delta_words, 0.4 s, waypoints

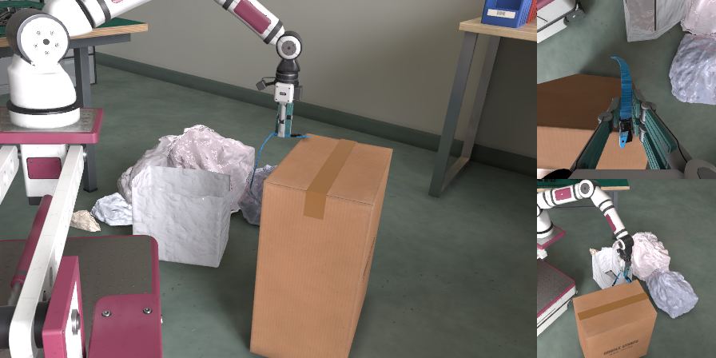R 79 486 1449, 1 100 2, 22 -2 98, 17. Camera 1021, 3 41 91, 100 -8 0

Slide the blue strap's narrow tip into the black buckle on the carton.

R left 2 up 9 away 3 close 6
